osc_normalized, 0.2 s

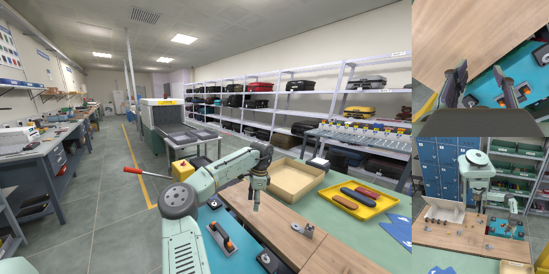R 766 192 81, 0 0 -100, -88 -48 0, 54. Base. Head 37 17. Camera 230 57 535, 76 58 -29, 61 -80 0

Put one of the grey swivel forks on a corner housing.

[0.071, -0.223, 0.000, 0.001, 0.000, -0.223, 0.09, 0.000, 0.000, 0.000, 0.000, 0.000]
